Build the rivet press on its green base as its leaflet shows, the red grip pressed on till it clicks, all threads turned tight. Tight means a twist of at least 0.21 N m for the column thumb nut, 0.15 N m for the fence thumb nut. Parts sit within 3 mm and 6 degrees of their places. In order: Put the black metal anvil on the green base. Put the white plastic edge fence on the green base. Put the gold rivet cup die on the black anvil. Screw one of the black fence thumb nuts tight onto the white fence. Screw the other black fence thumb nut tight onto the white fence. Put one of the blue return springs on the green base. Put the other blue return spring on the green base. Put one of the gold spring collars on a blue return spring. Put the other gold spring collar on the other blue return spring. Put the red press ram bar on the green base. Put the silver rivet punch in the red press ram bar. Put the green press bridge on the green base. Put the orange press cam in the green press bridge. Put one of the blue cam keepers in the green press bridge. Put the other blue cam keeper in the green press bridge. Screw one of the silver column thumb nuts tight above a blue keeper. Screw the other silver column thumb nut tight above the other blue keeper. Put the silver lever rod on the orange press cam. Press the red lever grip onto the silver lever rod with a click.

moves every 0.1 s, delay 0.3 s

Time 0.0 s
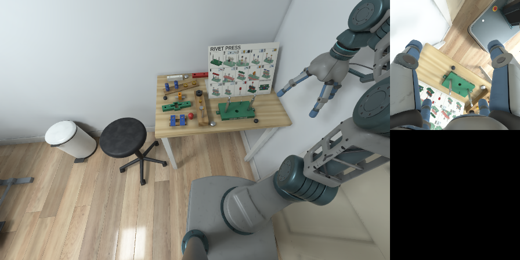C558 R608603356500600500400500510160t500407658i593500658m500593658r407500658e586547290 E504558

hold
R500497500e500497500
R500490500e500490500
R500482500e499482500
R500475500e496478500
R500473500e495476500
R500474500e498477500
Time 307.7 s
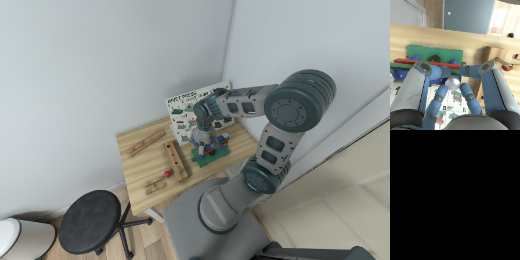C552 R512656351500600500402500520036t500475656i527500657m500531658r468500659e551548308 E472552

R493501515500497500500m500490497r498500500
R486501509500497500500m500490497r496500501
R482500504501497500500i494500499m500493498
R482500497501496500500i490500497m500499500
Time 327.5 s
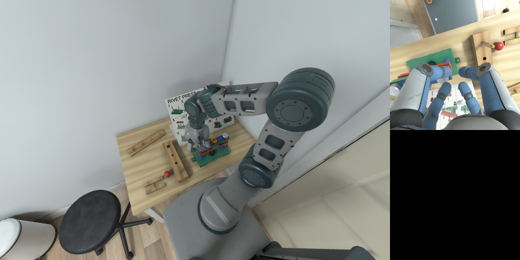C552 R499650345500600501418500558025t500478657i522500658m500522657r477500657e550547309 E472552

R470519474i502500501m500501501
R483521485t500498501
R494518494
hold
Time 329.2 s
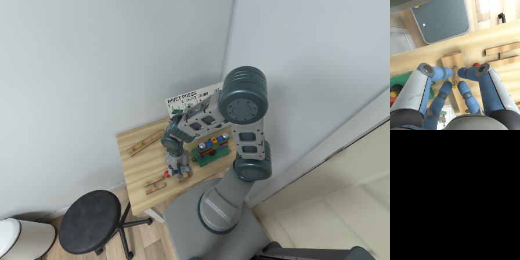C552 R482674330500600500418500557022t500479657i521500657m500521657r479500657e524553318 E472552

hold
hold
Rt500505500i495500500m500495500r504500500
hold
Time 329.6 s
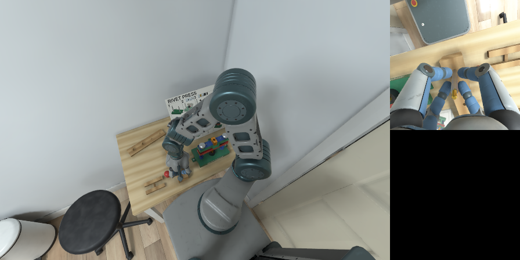C552 R482677330500600500418500557022t500479657i521500657m500521657r479500657e522553319 E472552

Rt500505500i495500500m500495500
Rt500505500i495500500m500495500r504500501
Rt500505500i495500500m500495500r504500501
Rt500505500i495500500m500495500r504500500
Rt500499500i499500500m500500499r506500500
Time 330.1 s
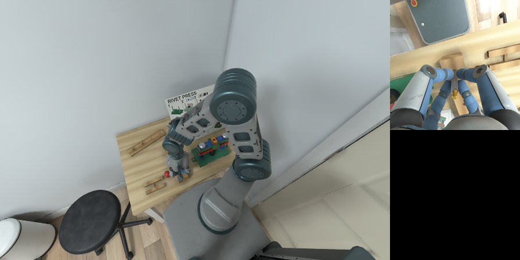C552 R482677330500600500418500557012t500484657i516500658m500516657r483500657e522553319 E472552

Rt500504498i495500497m500495497r505500498
Rt500509495i488500493m500487493r511500494
Rt500512493i483500490m500482490r515500490
Rt500509495i486500493m500486493r512500493
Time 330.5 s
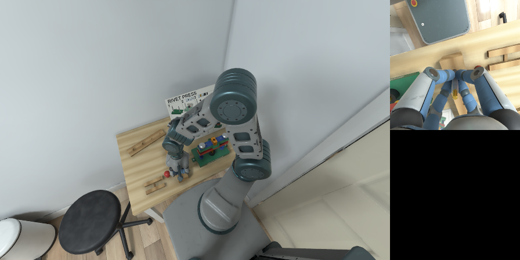C552 R482677330500600500418500557009t500486658i514500658m500514658r486500659e522553319 E472552

hold
Ri487500493
hold
hold
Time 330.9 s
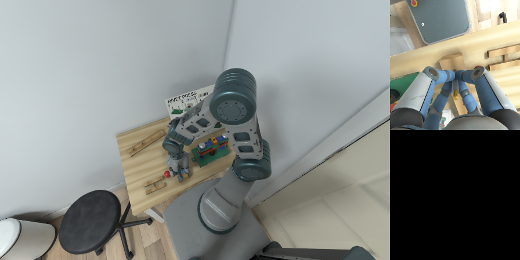C552 R482677330500600500418500557007t500488657i512500657m500513657r487500657e522553319 E472552

R500490500
R500479500
R501465500
R502455501500499500500i486500492m500485492r513500493
R506450505500497500500t500510495i484500491m500484491r515500492
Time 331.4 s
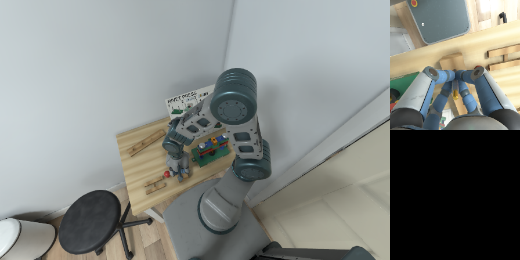C552 R482675330500600500418500557007t500488657i512500657m500513657r487500657e526552318 E472552

R512450510500496500500t500512494i482500490m500482490r516500491
R521454516499495500500i482500489m500481489r517500490
R529460521500494500500
R535467525500493500500
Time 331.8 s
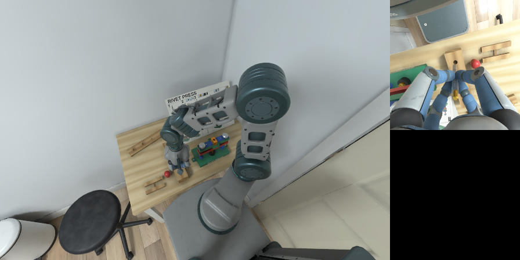C552 R483656331499600500416499554006t500488657i512500657m500513657r487500657e542548314 E472552

R538473528500493499500
R540479530500493499500
R542483531500493500500
R544487531500493500500
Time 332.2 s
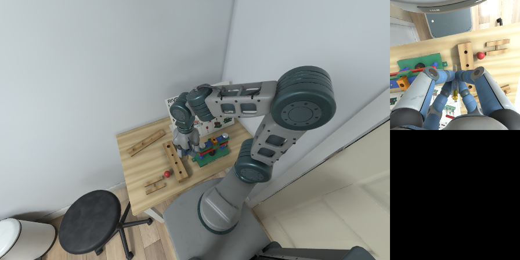C552 R496640340498600500412499547006t500488657i512500657m500513657r487500657e556547306 E472552

R544490531501494499500
R540497530501495499500
R535503526501496499500
R523510517
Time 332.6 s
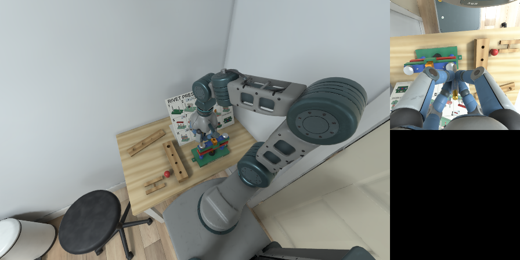C552 R514633353498600499407498538006t500488657i512500657m500513657r487500657e559547299 E472552

R511514508500499500500
R503511503
hold
hold
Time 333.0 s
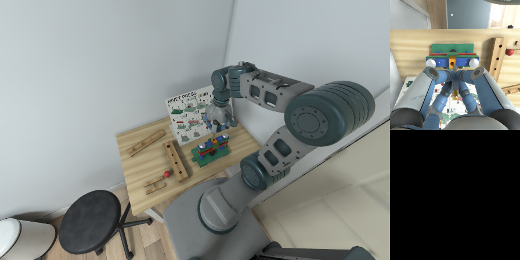C552 R526635361498600500406498533006t500488657i512500657m500513657r487500657e558547301 E472552

hold
R500500500501500499500
R500501500
R499502499
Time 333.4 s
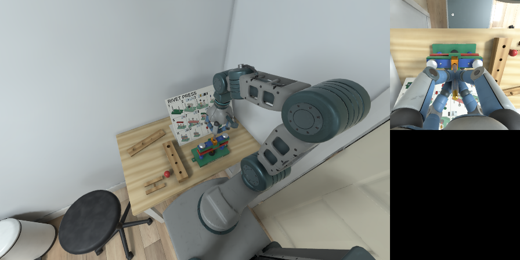C552 R526637362498600500406498533006t500488657i512500657m500513657r487500657e558547301 E472552

R499502500
R500503500
R501504500
R501505500
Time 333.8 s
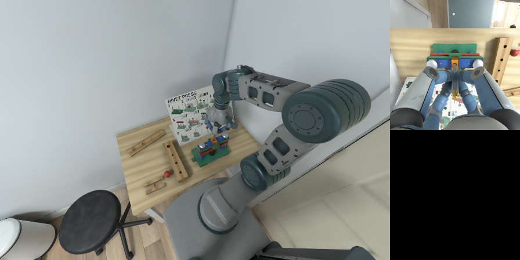C552 R526638361499600501406499533006t500488657i512500657m500513657r487500657e557547301 E472552

R500505500
R500505500
R500504500
R500504500
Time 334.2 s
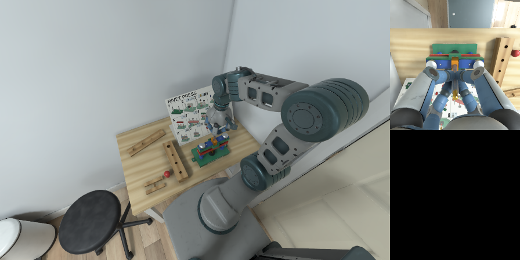C552 R526640361499600500406499533006t500488657i512500657m500513657r487500657e557547302 E472552

R500505500
R500505500
R500505500
R500505499
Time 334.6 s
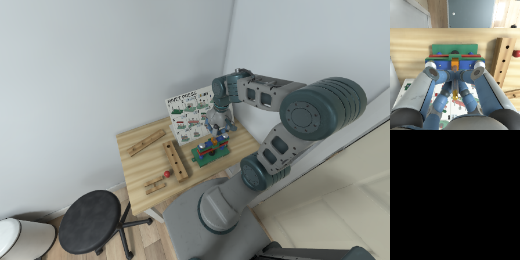C552 R526642362499600500406499533006t500488657i512500657m500513657r487500657e557547303 E472552

R500505500
R500505500m501481490
R500505500m501481490
R500504500m501481490
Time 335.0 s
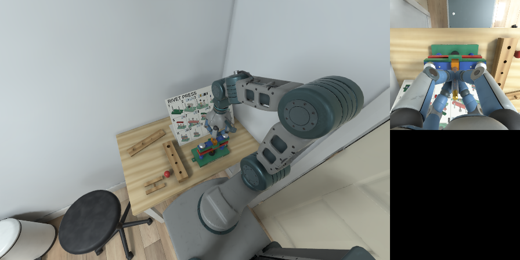C552 R526645361499600500406499533006t500488657i512500657m500513657r487500657e556547304 E472552

Rm501481489
Rm501482489
Rm501482489
Rm501482490
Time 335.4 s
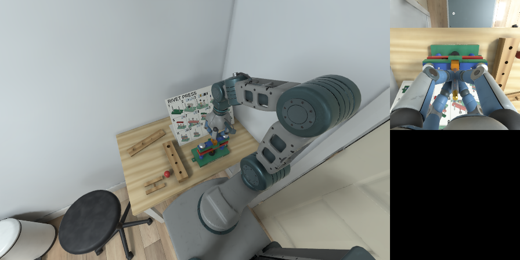C552 R526646362499600501406499533007t500487658i513500658m500514658r486500658e556547304 E472552

Rt500509496i486500493m501486493r513500493
Rt500503499i495500498m500495498r505500498
Rt500499500i501500500m500501500r499500500
Rt500497500i503500500m500503500r497500500
Rt500495499i505500499m500505499r495500499
Rt500494499i506500499m500505499r494500499
Rt500496500i504500500m500504500r496500500
hold
R500499500
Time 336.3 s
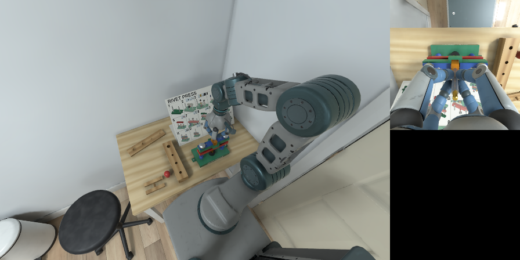C552 R526646362499600500406499533016t500482657i517500657m500518657r482500657e556547304 E472552

R500494500
R500487500r501500500
R500478500
R499472500
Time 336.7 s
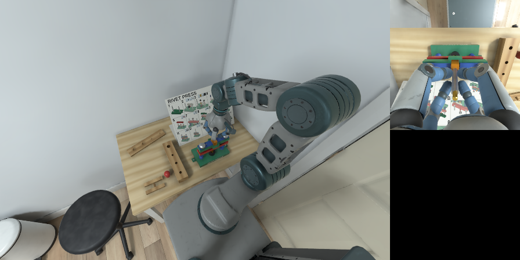C552 R527645361499600500406499533020t500480657i519500657m500520657r480500657e556547304 E472552

R499472500
R500476500
R500485500
hold
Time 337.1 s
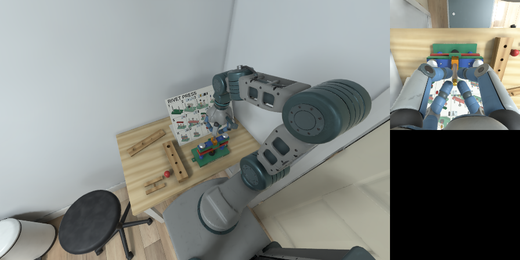C552 R526635361499600501406499533020t500480657i519500657m500520657r481500657e558547300 E472552

hold
hold
R492503496t500488500i512500500m500512500r487500500
R482507491t500485500i515500500m500515500r485500500
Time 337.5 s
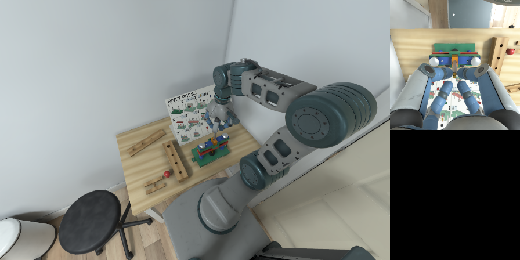C552 R526631361499600501406499533020t500480657i519500657m500520657r481500657e559547299 E472552

R470514486
R462520481
R457523478500500499500
R455524477
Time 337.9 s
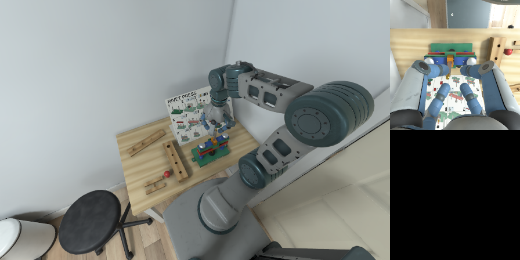C552 R519634358499600501406499533046t500467657i532500657m500532658r468500657e558547301 E472552

R454525477
R454525477e470500520
R455525477500500500500e465502518
R456526476e460505517
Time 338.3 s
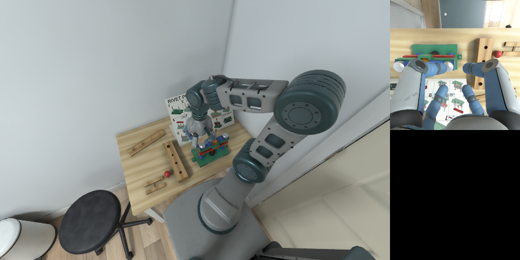C552 R501644349501600501406500533050t500465657i534500657m500535657r466500657e552547310 E472552

R454528478
R456530479500500500500
R459532478
R461535480
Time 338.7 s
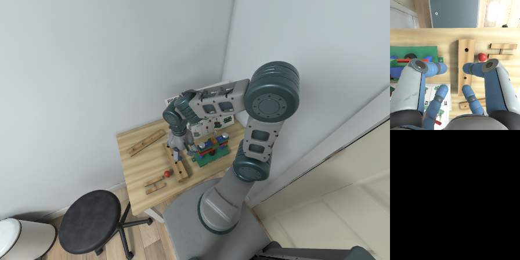C552 R479657339502600501406501533050t500465657i534500657m500535658r466500657e535549317 E472552

R467539484
R474540487
R484534493
R493524497
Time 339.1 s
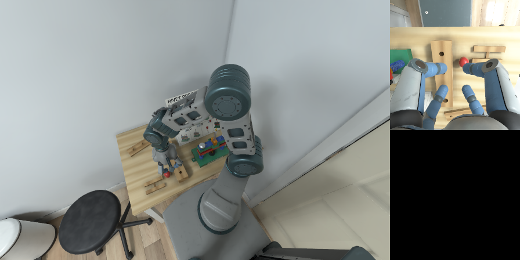C552 R466670332503600501406502534050t500465657i534500657m500535657r466500657e514554321 E472552

R499513500e493509500
R501504501500499500500
hold
R500500500500500500500
